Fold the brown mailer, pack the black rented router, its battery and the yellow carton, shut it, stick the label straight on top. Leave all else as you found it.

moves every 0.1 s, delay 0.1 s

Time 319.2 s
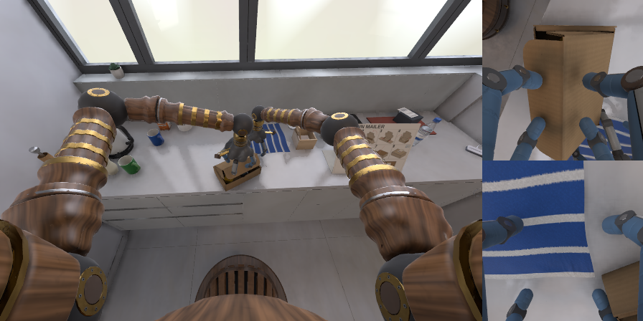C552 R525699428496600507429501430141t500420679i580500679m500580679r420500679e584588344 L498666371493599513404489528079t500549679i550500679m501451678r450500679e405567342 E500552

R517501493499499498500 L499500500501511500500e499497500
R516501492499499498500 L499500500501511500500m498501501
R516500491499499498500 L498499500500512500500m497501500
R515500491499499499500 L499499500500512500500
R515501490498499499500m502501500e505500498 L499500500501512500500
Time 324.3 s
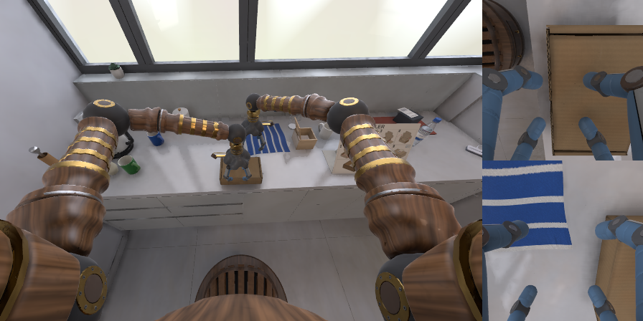C552 R520678421500600501432500426123t500428679i571500679m500570679r430500679e587574346 L498680367500600500427500568081t500550679i549500679m500450679r451500679e403573341 E500552

R515474496t500503500i494500500m500495500r505500500 L498468489e495482499
R515473497t500510499i484500498m500483498r516500498 L496463483r499500500e492478498
R515474497t500504500i497500500m500497500r504500500 L495460481
R513476496t500510499i488500498m500489498r512500498 L495464482
R508485498t500499501i505500501m500506501r495500501 L498478489
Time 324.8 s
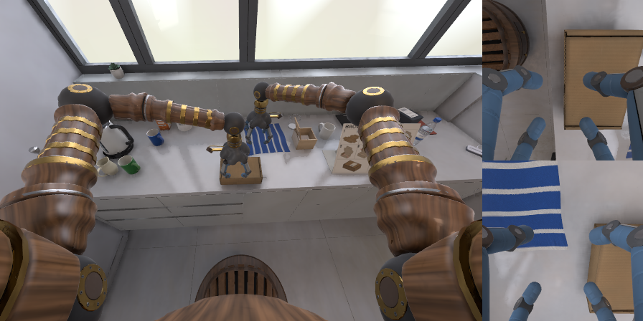C552 R528664420499600500432500426105t500436678i561500678m500561678r439500678e596566344 L496660359500600501427500568081t500550679i549500679m500450679r450500679e397561339 E500552

R503495499 L500493496
Rr493500501
L500500500
hold
hold
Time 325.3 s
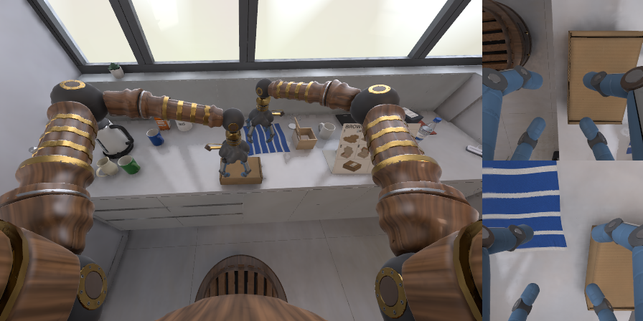C552 R529663420499600500432500426110t500435679i565500679m500565679r435500679e596565343 L496659358500600500427500568081t500550679i549500679m500450679r450500679e397560338 E500552

R500498498
L501499499
R500499498 L501499499
L500499499
hold
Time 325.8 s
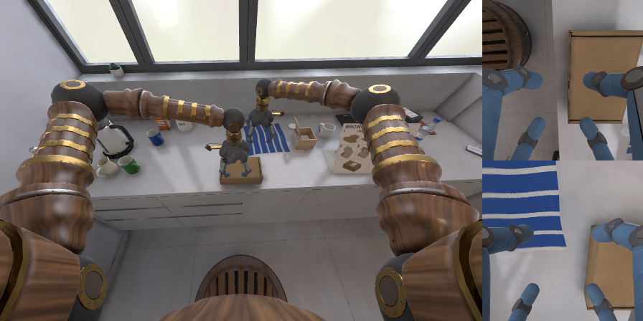C552 R529663420500600500432500426110t500435679i565500679m500565679r435500679e597565344 L496658358500600500427500568081t500550679i549500679m500450679r450500679e397560339 E500552

hold
R510492497500508500500 L487498495497493498500t500497499i497500499m500502499r503500499e484501493
R519486494500516500500t500499500i501500500m500501500r499500500 L474497491495485496500t500492498i490500498m500509498r510500498e469503485
R522483493501518500500 L469496489494483495500t500495500i496500500m500504500r504500500e462506480
R522483493501518499500 L469496488494484495500t500494498i491500498m500508498r509500498
R522483494500518499500i501500500e512487494 L469496489494484495500t500500501i501500501m500499501r500500501
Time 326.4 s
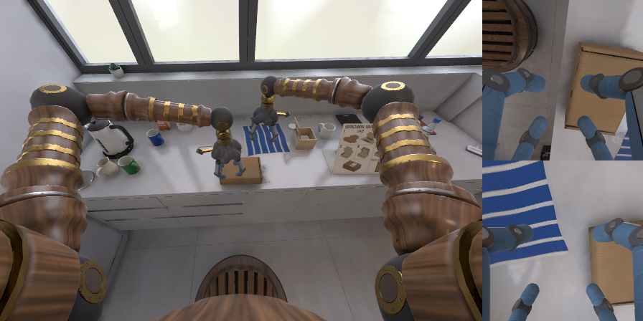C552 R537657418500600501418501443111t500435679i565500679m500565679r435500679e605560340 L486657355507600494415509552069t500544678i543500678m500456678r456500678e382561330 E500552

R522484495499518500500t500499500i502500500m500501500r499500500 L470496490494484496500t500496501i497500501m500503501r503500501
R523484495500518500500 L470496489494484496500t500498501r501500501e467505474
R523484494500518500500 L470497489494483496500t500495500i496500500m500503500r504500500e466505471
R523484493500518500500r499500500 L470497489494483495500t500496500i496500500m500505500r504500500e467507470
R523484494500518500500t500499500i501500500m500502500r498500500 L470497489494484495500t500495499i493500498m500507498r507500498e469508468
